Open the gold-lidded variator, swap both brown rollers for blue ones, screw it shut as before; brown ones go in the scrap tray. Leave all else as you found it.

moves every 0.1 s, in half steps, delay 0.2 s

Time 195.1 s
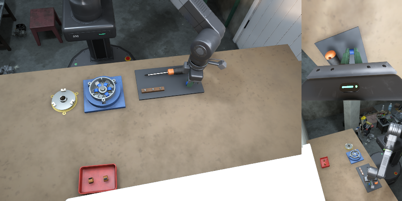C562 R554683368500600500491500400014e502571423

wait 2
R498490500
R494482501500502498500
R475470497500516498500
R449460491500532500500
R419456485500548500500
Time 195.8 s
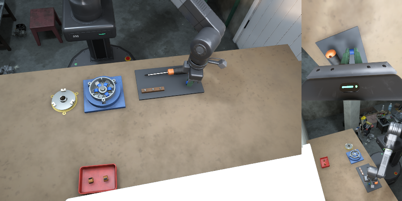C562 R553681368500600500489500401014e502570424

R395458480500560500500
R378462475500568500500
R369468473500572502500
R367472473500574502500
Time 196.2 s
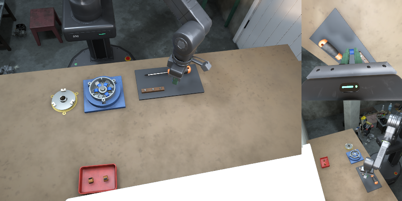C562 R535673364501600500453500412014e491560424

R365474474500574502500
R365478474500572500500
R365482472500572500500
R365488472500572502500
